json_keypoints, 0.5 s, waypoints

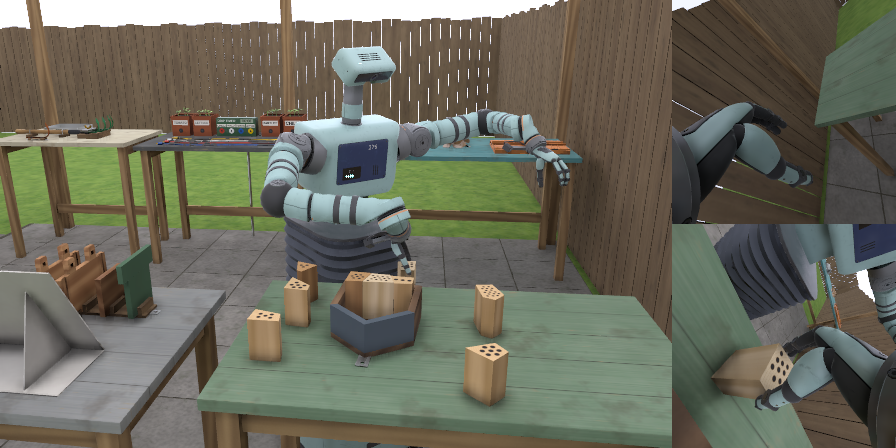R 474 -112 922, 19 29 -94, -84 55 0, 70, tips 12 -1 105, 17 79 107, 4 83 105. L 491 415 1072, 26 0 -97, -97 2 -26, 68, tips 13 1 105, 18 -79 106, 3 -79 105. Base. Camera 1600 -1014 1491, -81 50 -30, 52 85 -2
{"right": {"points": [451.6, -146.7, 1035.0, 511.4, -136.9, 922.2, 436.6, -87.7, 922.4], "thumb": [12.4, -1.2, 104.8], "index": [17.4, 79.1, 107.1], "middle": [3.5, 82.7, 105.5]}, "left": {"points": [460.3, 415.2, 1188.2, 448.8, 416.0, 1060.9, 533.4, 414.7, 1083.4], "thumb": [12.6, 0.9, 104.6], "index": [17.5, -79.4, 105.6], "middle": [3.3, -79.1, 105.3]}, "base": [0.0, 0.0, 0.000]}

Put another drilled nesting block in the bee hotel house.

{"right": {"points": [450.8, -146.5, 1023.4, 506.2, -133.9, 910.7, 440.6, -90.6, 910.7], "thumb": [12.4, 8.4, 105.9], "index": [17.4, 79.2, 107.4], "middle": [3.5, 78.4, 105.5]}, "left": {"points": [460.1, 415.3, 1188.2, 448.8, 416.1, 1060.9, 533.4, 414.8, 1083.6], "index": [17.5, -79.5, 105.5], "middle": [3.3, -79.3, 105.3]}, "base": [-0.2, 0.0, 0.000]}
